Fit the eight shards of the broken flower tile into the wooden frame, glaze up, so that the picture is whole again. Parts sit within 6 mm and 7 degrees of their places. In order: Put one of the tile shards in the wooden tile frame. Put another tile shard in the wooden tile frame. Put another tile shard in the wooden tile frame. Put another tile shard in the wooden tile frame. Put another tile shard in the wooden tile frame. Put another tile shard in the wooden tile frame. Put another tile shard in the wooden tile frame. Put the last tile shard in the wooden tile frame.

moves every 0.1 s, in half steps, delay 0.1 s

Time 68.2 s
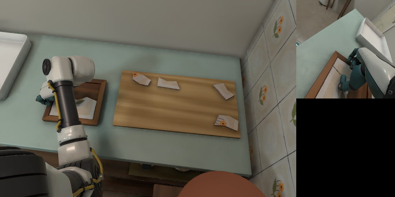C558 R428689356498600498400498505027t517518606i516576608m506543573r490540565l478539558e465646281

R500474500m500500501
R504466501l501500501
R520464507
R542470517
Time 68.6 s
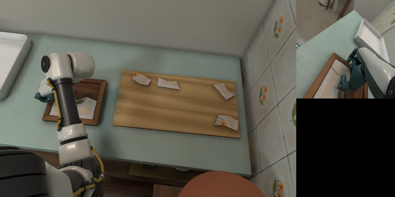C558 R428686356498600498400498505027t517518606i516576608m506543574r490540566l478539559e465646282

R573480530498502499500
R604490541498506499500
R628496547500512500500
R641498549501516498500
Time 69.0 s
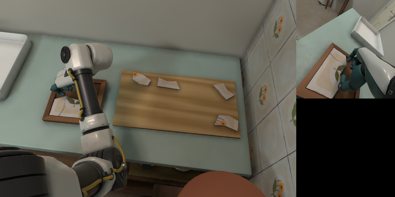C558 R444682363498600498400499507027t517518606i516576608m506544574r490540566l479539560e478643287

R645496547501522498500
R643496543501528498500
R644496539501536498500
R643496533501542498500
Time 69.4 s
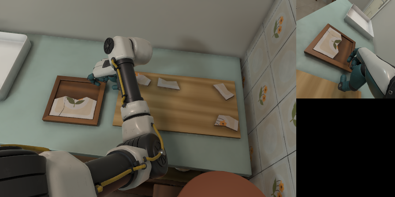C558 R472682373499600498403499523027t517518606i516576608m506544574r490540566l479539560e500633292

R641496529501548498500
R639496525501552498500
R637496521501558498500
R634496516501564498500
